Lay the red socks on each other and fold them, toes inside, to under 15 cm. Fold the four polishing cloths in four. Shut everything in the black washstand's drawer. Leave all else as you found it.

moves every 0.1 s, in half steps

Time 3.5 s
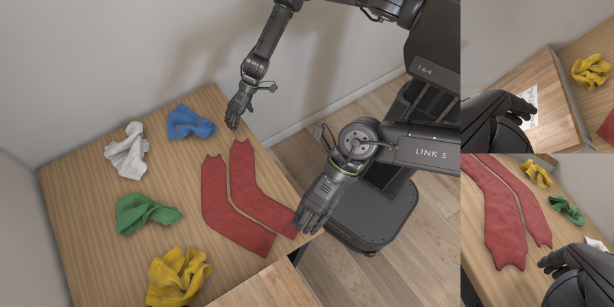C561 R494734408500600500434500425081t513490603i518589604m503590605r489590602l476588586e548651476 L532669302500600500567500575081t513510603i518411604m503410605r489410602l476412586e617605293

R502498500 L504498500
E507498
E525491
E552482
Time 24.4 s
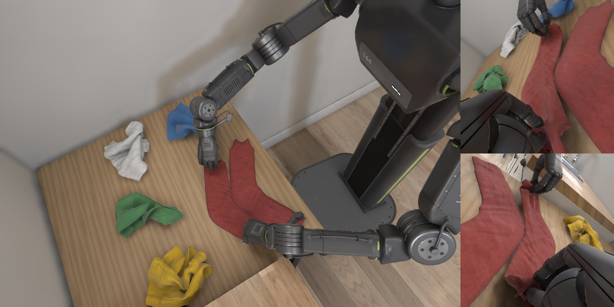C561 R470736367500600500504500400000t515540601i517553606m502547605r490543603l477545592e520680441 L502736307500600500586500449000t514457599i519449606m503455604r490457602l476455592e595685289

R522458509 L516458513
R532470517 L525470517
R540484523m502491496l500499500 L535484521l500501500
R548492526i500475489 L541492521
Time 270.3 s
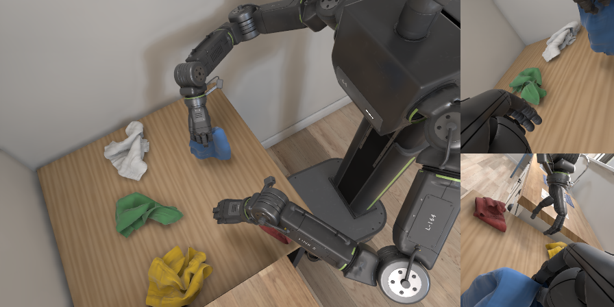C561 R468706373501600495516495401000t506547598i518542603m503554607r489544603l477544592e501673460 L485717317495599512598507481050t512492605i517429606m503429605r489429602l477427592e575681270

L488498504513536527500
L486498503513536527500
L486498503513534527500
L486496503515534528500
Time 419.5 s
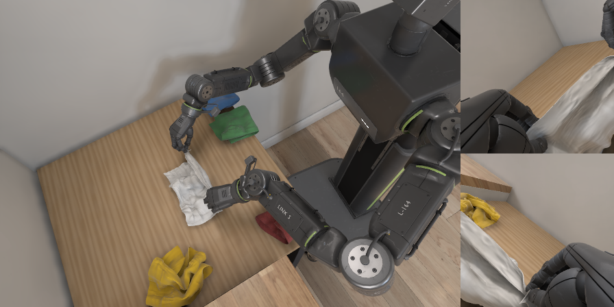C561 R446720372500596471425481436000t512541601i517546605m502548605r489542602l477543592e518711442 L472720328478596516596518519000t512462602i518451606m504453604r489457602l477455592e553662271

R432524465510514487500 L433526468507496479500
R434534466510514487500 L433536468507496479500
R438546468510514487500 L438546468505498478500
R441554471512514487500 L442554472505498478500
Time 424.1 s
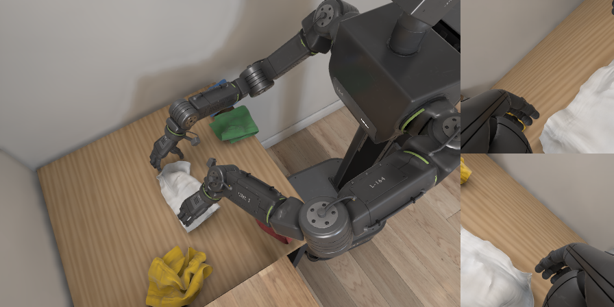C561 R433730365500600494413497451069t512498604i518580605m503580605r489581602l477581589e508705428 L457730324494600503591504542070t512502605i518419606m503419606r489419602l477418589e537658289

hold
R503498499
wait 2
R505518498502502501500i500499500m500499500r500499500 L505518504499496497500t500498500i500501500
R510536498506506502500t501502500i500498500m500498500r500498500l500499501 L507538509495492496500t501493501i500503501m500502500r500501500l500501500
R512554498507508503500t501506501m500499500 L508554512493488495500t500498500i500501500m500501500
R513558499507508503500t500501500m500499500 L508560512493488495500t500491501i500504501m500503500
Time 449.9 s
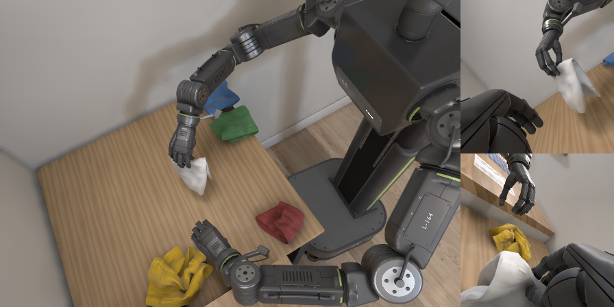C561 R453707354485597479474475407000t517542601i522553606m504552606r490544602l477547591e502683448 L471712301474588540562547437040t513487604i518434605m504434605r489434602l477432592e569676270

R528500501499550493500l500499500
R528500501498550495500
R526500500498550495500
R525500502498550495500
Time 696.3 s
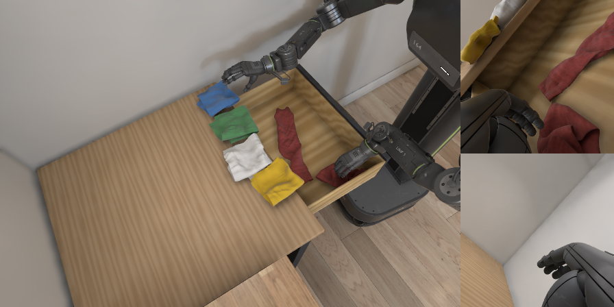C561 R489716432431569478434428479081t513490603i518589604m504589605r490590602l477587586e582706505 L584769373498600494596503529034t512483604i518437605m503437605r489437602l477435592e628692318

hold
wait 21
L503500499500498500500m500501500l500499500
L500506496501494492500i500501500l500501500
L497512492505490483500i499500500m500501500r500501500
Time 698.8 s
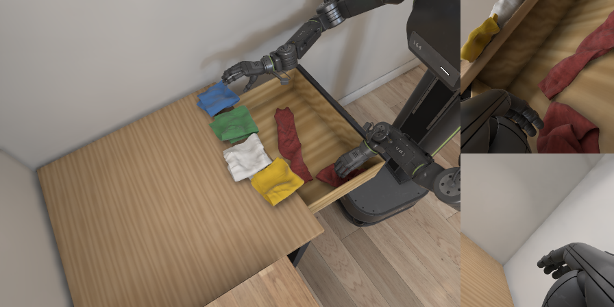C561 R489716432431569478434428479081t513490603i518589604m504589605r490590602l477587586e582706505 L584769373500600494595501531033t512484604i518437605m503438605r489437602l477435592e628692318

L492516488505486476500t501496500i500502500m500501500
L490518487507484473500t501499500i500501500
L491518485507484473500t501497500i500502500m500501500
L492520488507484473500t500501500i500500501m500499500
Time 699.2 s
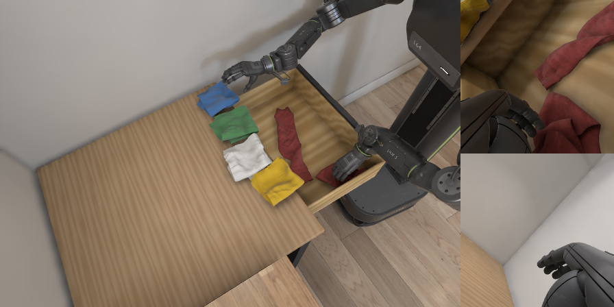C561 R489716432431569478434428479081t513490603i518589604m504589605r490590602l477587586e582706505 L583772371515599499591486539030t513481604i518439605m503439605r490438602l477436592e626691319

L495520491504488480500i500499500m500499500e485498509
L500522496503494488500e487502510
L501522498i500500499
L503522499m500501500
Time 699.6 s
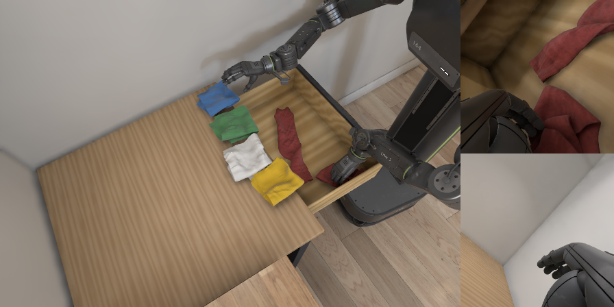C561 R489716432431569478434428479081t513490603i518589604m504589605r490590602l477587586e582706506 L583776370522597501589479542032t513483604i518438605m503438605r490438602l477436592e624691320

L503516499
hold
hold
Lt500498500i500501500m500502500r500503500l500502500
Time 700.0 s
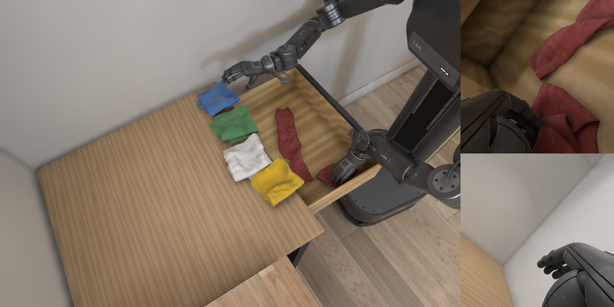C561 R489716432431569478434428479081t513490603i518589604m504589605r490590602l477587586e582706506 L583778370522597501589479542031t513483604i518439605m503439605r490438602l477436592e624692321

L504500502m500501500r500506500l500506500
Lt501491499i500504500m500502500
Lt500500501i500499500m500501500r500501500l500502500
Lt500493499i500503500m500503500r500502500l500503500
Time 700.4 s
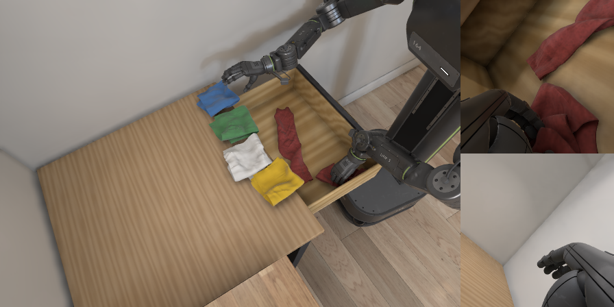C561 R489716432431569478434428479081t513490603i518589604m504589605r490590602l477587586e582706506 L583778370522597501589479542025t513478604i518440605m503441605r490442602l477441592e624693321

Lt499501501i500501501r500499500l500499500
L502500501t500497499i500501500m500501500r500503500l500503500
Lt501490498i500505499m500503499r500503500l500503500
Lt501484496i500508498m500505499r500504500l500504500
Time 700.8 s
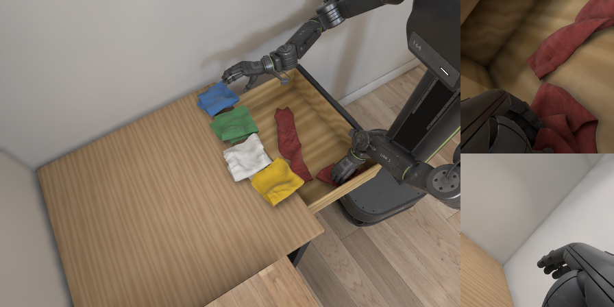C561 R489716432431569478434428479081t513490603i518589604m504589605r490590602l477587586e582706506 L583778371522597501589479542016t513472603i518444605m503444605r490445602l477444592e624693321

L504500502t501483495i500509498
Lt501487495i500508498m500505499r500503500l500502500
Lt501491497i500506499m500505499r500503500l500503500
L504500500t501493497r500503500l500503500
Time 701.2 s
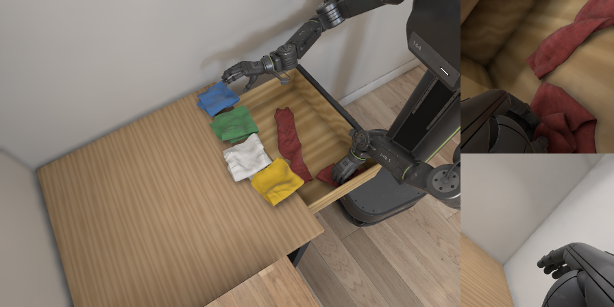C561 R489716432431569478434428479081t513490603i518589604m504589605r490590602l477587586e582706506 L583778371522597501589479542000t514462601i518448604m503449604r490449602l477447592e624693321

Lt501492497i499507498m500503499r500503500l500503500
L506500500t501491496i499508497m500503499r500503500l500503500
Lm500503499
Lm500504499r500502500
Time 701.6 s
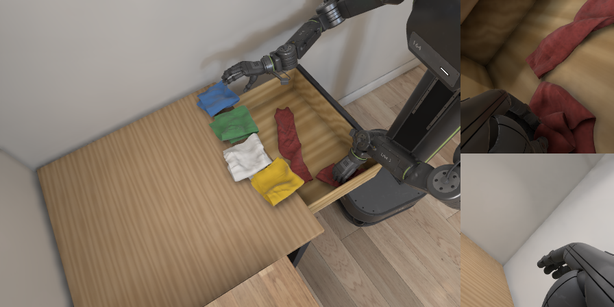C561 R489716432431569478434428479081t513490603i518589604m504589605r490590602l477587586e582706506 L584778371522597501589479542000t513462601i517449604m503450604r490452602l477450592e625693321

Li500509497
L504500502l500501500
Lt501490496
Lr500501500
hold
Lm501504499
Li499510497l500501500
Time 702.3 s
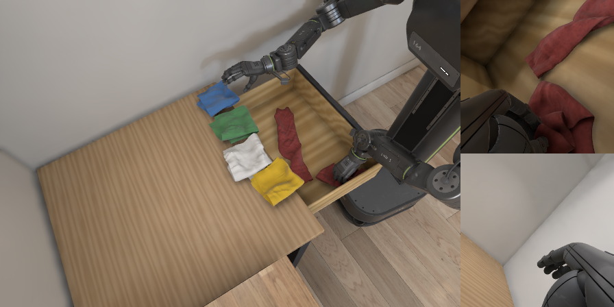C561 R489716432431569478434428479081t513490603i518589604m504589605r490590602l477587586e582706506 L584778371522597501589479542000t513462601i518448604m503451604r490454602l477451592e625693321

hold
Lt501489495
Li500510497r500501500
Lm500504498
hold
Ll500501500
hold
L502494501
L501482503501502503500
L500468504502504505500
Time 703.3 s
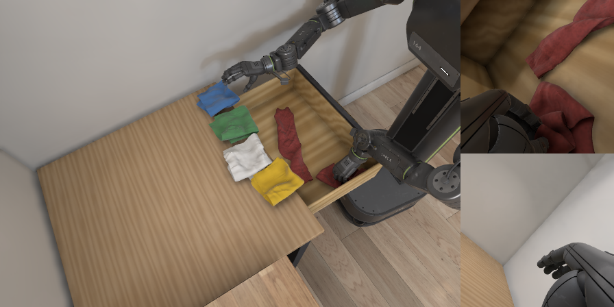C561 R489716432431569478434428479081t513490603i518589604m504589605r490590602l477587586e582706506 L584777371522598501589479541000t513462602i518449605m504451604r490454602l477453592e625693321

L500460504503504508500
L498454504502506510500
L496446505502510510500e501472481
L491438507502514512500e498464480
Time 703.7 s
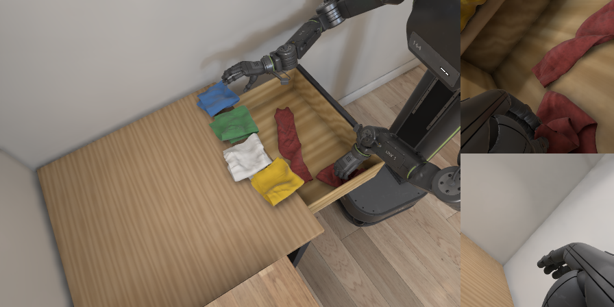C561 R489716432431569478434428479081t513490603i518589604m504589605r490590602l477587586e582706506 L583770372518598502591483538000t513462602i518449605m504451604r490454602l477453592e626690318

L489434506504516512500
L488432508504518512500
L488432508504518512500
L489438506502516510500
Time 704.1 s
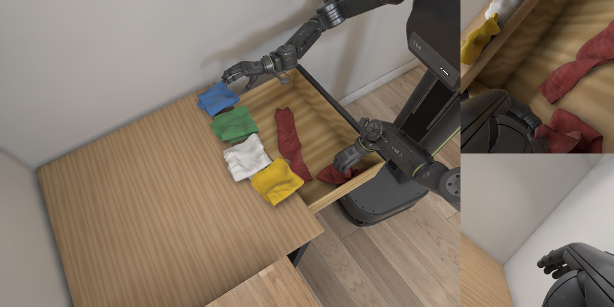C561 R489716432431569478434428479081t513490603i518589604m504589605r490590602l477587586e582706506 L581761373512599502594488530000t514462602i518449605m504451604r490454602l477453592e626684315

L492458503501512507500
hold
hold
L502496501
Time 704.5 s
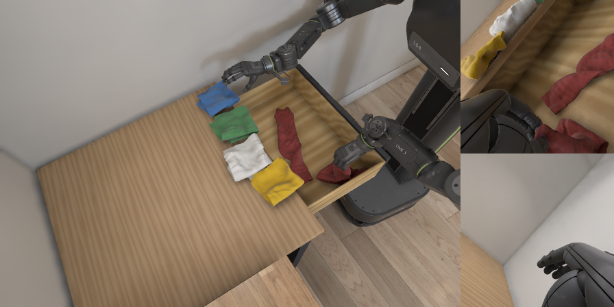C561 R489716432431569478434428479081t513490603i518589604m504589605r490590602l477587586e582706506 L580755374509600502597491524000t514462602i518449605m504451604r490454602l477453592e627682313

hold
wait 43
L500496500
L495476502502508505500
L490456504503518508500e502466484
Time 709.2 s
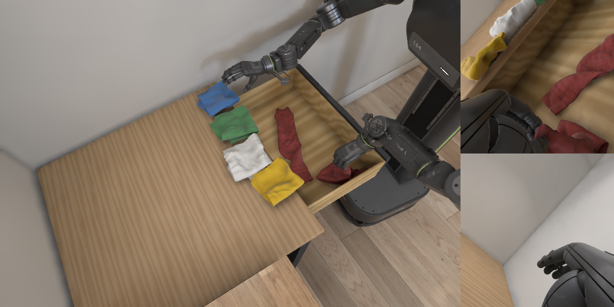C561 R489716432431569478434428479081t513490603i518589604m504589605r490590602l477587586e582706506 L580754374508600502597492523000t514462602i518449605m504451604r490454602l477453592e627681313

L485440505506526511500e507454477
L483432504506530511500
L483430504508532512500
L482428506508532512500
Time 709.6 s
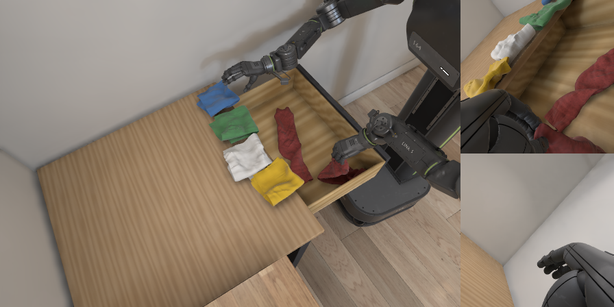C561 R489716432431569478434428479081t513490603i518589604m504589605r490590602l477587586e582706506 L577744375503600505600497508000t514462602i518449605m504451604r490454602l477453592e628674309

L482428506508532512500
L482428506506532511500
L485430505505530509500e515446480
L487434501504528506500e510444487
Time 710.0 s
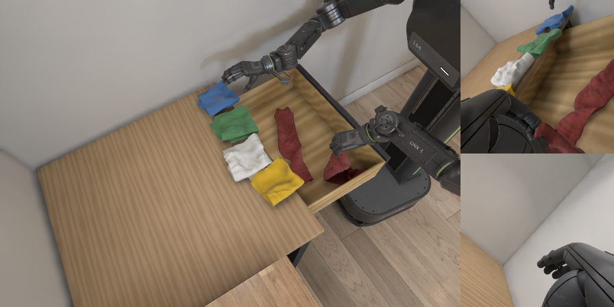C561 R489716432431569478434428479081t513490603i518589604m504589605r490590602l477587586e582706506 L573733376498600508600503491000t514462601i518449605m504451604r490454602l477453592e631667306

L488438502504526506500e509446489
L491438501502526505500m500504499
L491440501502524505500
L491438501502524505500i499511496
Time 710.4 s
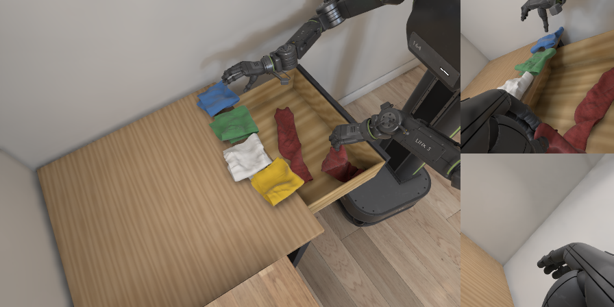C561 R489716432431569478434428479081t513490603i518589604m504589605r490590602l477587586e582706506 L571723376496599510597506477000t514462602i518449605m503452605r490454602l477453592e633658304

L491438501502526505500t501488495m500504498
L491438501502526505500r500501500
L491438501502526505500
L491440501502524505500m500505498
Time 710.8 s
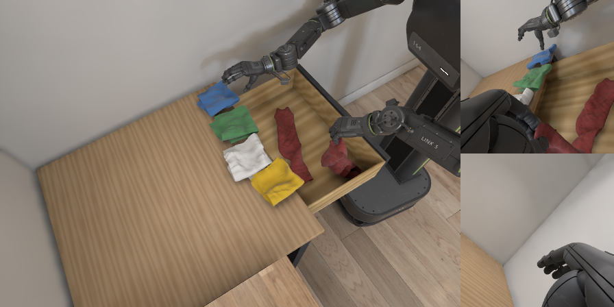C561 R489716432431569478434428479081t513490603i518589604m504589605r490590602l477587586e582706506 L570714376495599511593509464000t514462602i517449605m503452605r490455602l477453592e635651303

L491440501500522506500l500501500e508446501
L491442501498520506500i500512496
L493444501498520506500t501488494
L493444501498520506500
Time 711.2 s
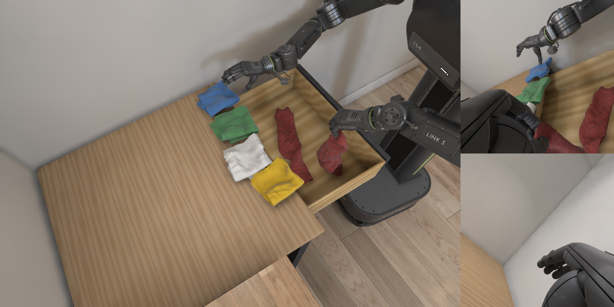C561 R489716432431569478434428479081t513490603i518589604m504589605r490590602l477587586e582706506 L568705376493599512588511453000t514462602i517449605m503452605r490455602l477454592e636643303

L493444501498518506500
L493444501496518505500t501487494
L493444501496518505500
L493444501496518505500
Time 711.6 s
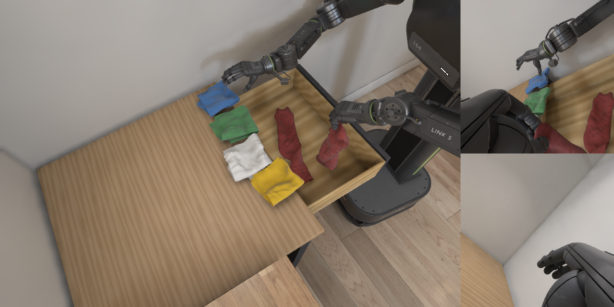C561 R489716432431569478434428479081t513490603i518589604m504589605r490590602l477587586e582706506 L566696376492599510582513444000t514462602i517449605m503452605r490455602l477454592e637637304

L493444501497518507500e506470507
L495446502498518506500
L497460503498514504500
hold
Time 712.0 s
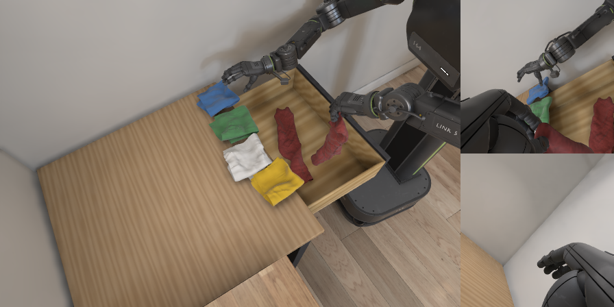C561 R489716432431569478434428479081t513490603i518589604m504589605r490590602l477587586e582706506 L565688376490599510576514436000t514462602i517449605m503452605r490455602l477454592e638632305

hold
hold
hold
hold
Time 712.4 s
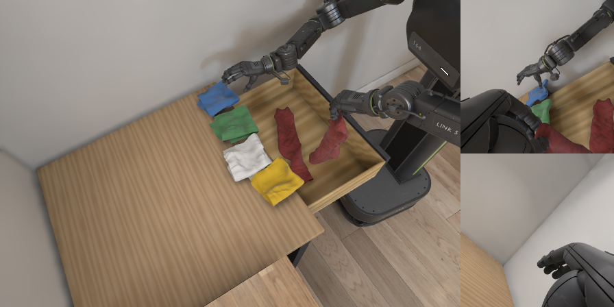C561 R489716432431569478434428479081t513490603i518589604m504589605r490590602l477587586e582706506 L565687376490599510575514435000t514462602i517449605m503452605r490455602l477454592e638632305

hold
hold
hold
hold
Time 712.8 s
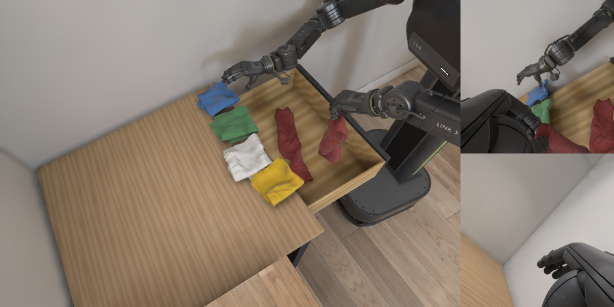C561 R489716432431569478434428479081t513490603i518589604m504589605r490590602l477587586e582706506 L565687376490599510575514435000t514462602i517449605m503452605r490455602l477454592e638632305

L503500499499500502500
hold
hold
hold
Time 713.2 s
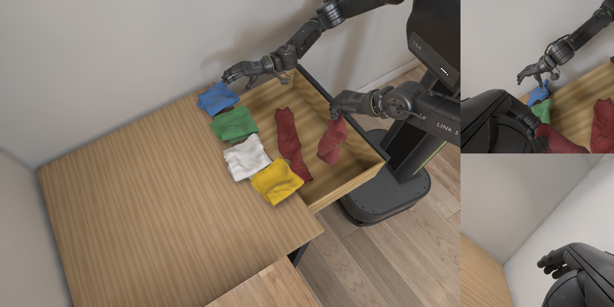C561 R489716432431569478434428479081t513490603i518589604m504589605r490590602l477587586e582706506 L565687376489599509575514435000t514462602i517449605m503452605r490455602l477454592e638632305

hold
hold
hold
hold
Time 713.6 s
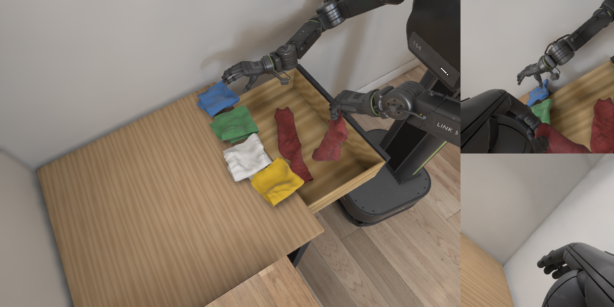C561 R489716432431569478434428479081t513490603i518589604m504589605r490590602l477587586e582706506 L565687376489599509575514435000t514462602i517449605m503452605r490455602l477454592e638632305

hold
hold
hold
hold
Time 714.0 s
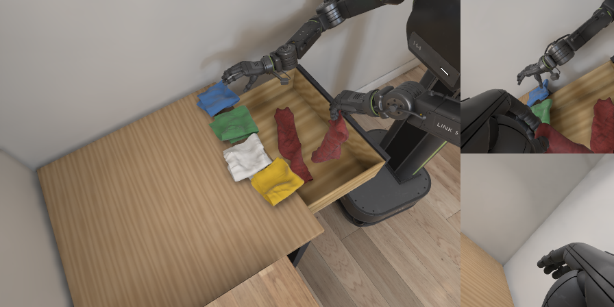C561 R489716432431569478434428479081t513490603i518589604m504589605r490590602l477587586e582706506 L565687376489599509575514435000t514462602i517449605m503452605r490455602l477454592e638632305

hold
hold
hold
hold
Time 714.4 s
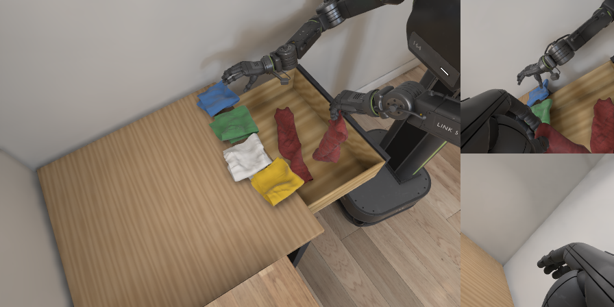C561 R489716432431569478434428479081t513490603i518589604m504589605r490590602l477587586e582706506 L565687376489599509575514435000t514462602i517449605m503452605r490455602l477454592e638632305

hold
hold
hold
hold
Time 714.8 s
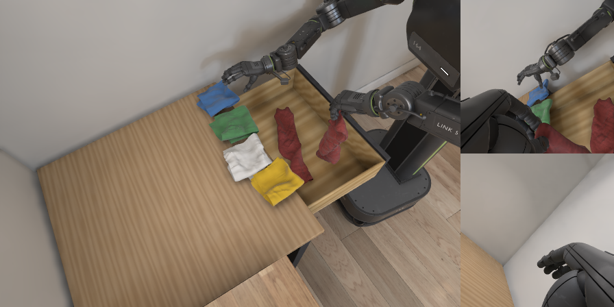C561 R489716432431569478434428479081t513490603i518589604m504589605r490590602l477587586e582706506 L565687376489599509575514435000t514462602i517449605m503452605r490455602l477454592e638632305

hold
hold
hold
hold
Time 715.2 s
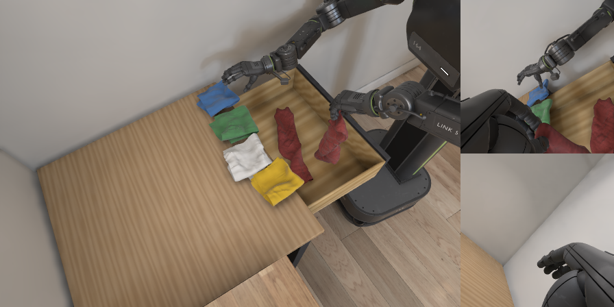C561 R489716432431569478434428479081t513490603i518589604m504589605r490590602l477587586e582706506 L565687376489599509575514435000t514462602i517449605m503452605r490455602l477454592e638632305

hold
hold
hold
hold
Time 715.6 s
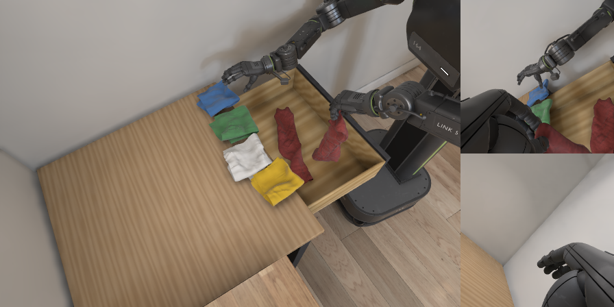C561 R489716432431569478434428479081t513490603i518589604m504589605r490590602l477587586e582706506 L565687376489599509575514435000t514462602i517449605m503452605r490455602l477454592e638632305

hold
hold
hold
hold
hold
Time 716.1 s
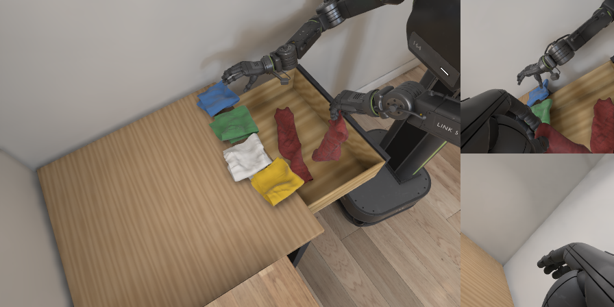C561 R489716432431569478434428479081t513490603i518589604m504589605r490590602l477587586e582706506 L565687376489599509575514435000t514462602i517449605m503452605r490455602l477454592e638632305

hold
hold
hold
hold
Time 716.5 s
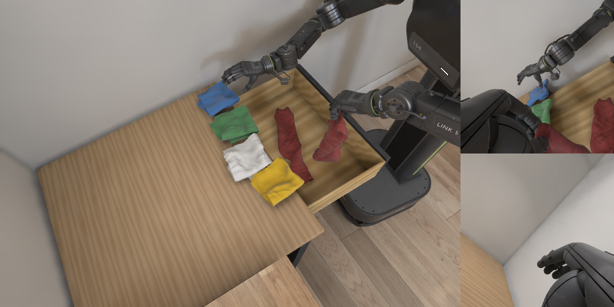C561 R489716432431569478434428479081t513490603i518589604m504589605r490590602l477587586e582706506 L565687376489599509575514435000t514462602i517449605m503452605r490455602l477454592e638632305

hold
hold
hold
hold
